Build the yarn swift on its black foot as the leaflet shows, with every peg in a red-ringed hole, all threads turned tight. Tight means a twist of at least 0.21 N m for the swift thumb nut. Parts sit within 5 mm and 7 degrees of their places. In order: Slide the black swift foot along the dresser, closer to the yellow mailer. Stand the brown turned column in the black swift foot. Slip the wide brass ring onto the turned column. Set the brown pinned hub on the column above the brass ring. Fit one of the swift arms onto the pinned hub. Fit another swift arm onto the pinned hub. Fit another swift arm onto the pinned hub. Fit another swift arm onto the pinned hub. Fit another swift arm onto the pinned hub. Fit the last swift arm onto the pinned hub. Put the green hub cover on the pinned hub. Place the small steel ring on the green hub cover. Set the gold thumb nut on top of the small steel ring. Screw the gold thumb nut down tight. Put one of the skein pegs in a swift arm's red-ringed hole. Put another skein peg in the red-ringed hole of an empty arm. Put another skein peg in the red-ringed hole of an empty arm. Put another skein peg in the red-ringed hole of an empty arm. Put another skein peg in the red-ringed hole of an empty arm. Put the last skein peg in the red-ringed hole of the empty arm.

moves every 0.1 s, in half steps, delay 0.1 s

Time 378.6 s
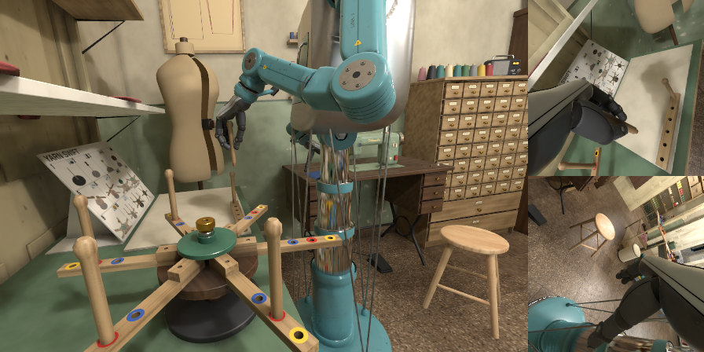C513 R559564526497596472600504504096t515488623i521606624m504606625e575476577 L478519424500600500591500458005t515463624i524444625m506441625e545492364

L537490393500516498500
L541502397500516498500
L539508411500514500500
L534510433500512500500e522380437
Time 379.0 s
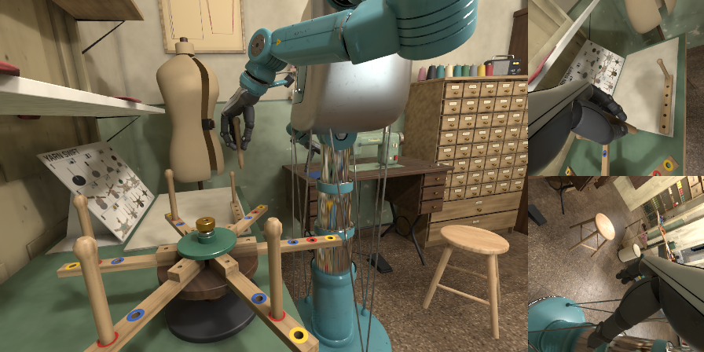C513 R559563526497596472600504504096t515488623i521606624m504606625e575476577 L487518400500600500585500447005t515463624i524444625m506441625e558464336

L528512449498510500500e501390454
L527512455500508500500e501408470
L529510457500508498500e517436483
L531508457500508498500e536464495
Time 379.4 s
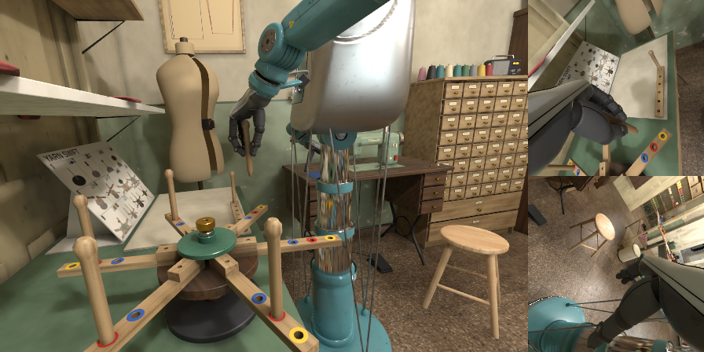C513 R559564526497596472600504504096t515488623i521606624m504606625e575476577 L493520390500600500581500441005t515463624i524444625m506441625e560445329

L533506455500508500500e552478502
L533504453498508500500e562494510
L534502445498508500500e581514523
L546500433498512498500e609540545
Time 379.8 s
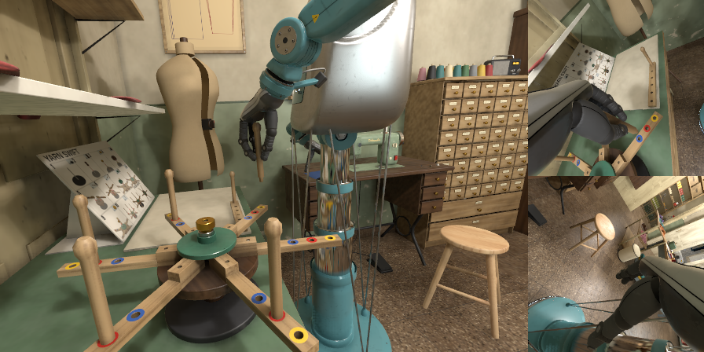C513 R559563526497596472600504504096t515488623i521606624m504606625e576476577 L499521380500600500577500436005t515463624i524444625m506441625e574443331

L558496422500514498500e614544558
L565494420500516500500e600542565
L565500420500516500500e578542564
L556528430500512500500e550556560
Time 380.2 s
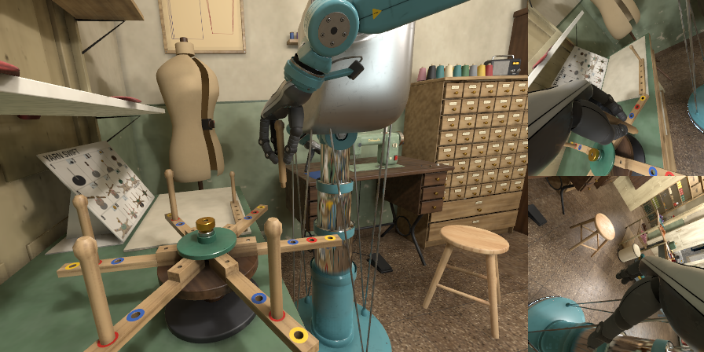C513 R559564526497596472600504504096t515488623i521606624m504606625e576476577 L511520365500600500571500430005t515463624i524444625m506441625e591450341

L542556447498510500500e522570555
L525578471498506498500e502578550
L510578490e487572542
L502560498500502498500e487548526
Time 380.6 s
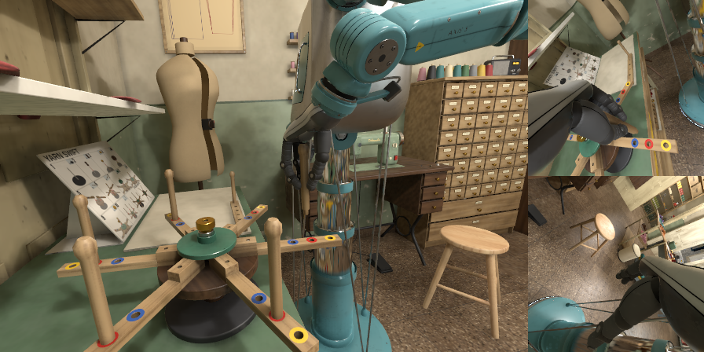C513 R559564526497596472600504504096t515488623i521606624m504606625e576476577 L518533356499600500567501426005t515463624i524444625m506441625e598464353

L500536500
L500516500
hold
L500502500
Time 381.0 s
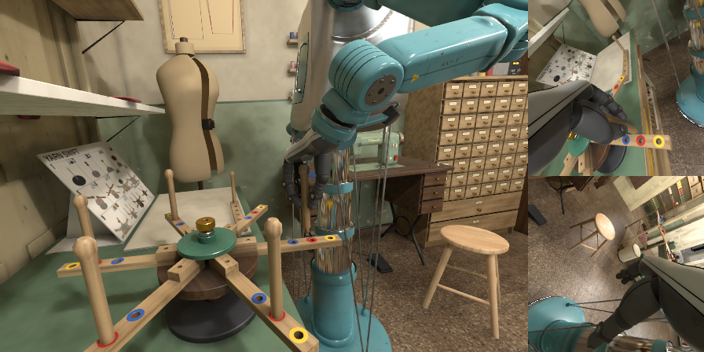C513 R559563526497596472600504504096t515488623i521606624m504606625e576476577 L518539356500600500567500425005t515463624i524444625m506441625e596471357

hold
L500500500
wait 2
L502500498500500502500
L504500494
